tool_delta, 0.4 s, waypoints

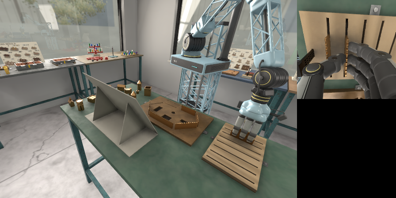R 466 432 486, -5 100 -5, -68 -7 -73, 0, tips 0 -12 176, 30 10 179, 0 10 178, -30 10 179. Base. Camera 483, 1 47 88, 100 -3 0

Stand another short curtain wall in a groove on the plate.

R467501447500500500500t500514494i500492496m500495498r500492496 B500500500
